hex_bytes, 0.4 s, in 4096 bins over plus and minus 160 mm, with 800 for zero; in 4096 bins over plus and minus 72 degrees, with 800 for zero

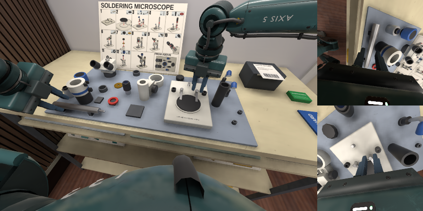R 143 270 352, 4 100 6, 90 -1 -43, 18. L -301 261 265, 7 91 42, 17 -42 89, 30. Base. Head 10 46. Camera 1184, 0 72 70, 100 0 0

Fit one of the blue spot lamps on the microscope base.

8948536318047EA7AFBF8800800800800800800BA9800800800800800
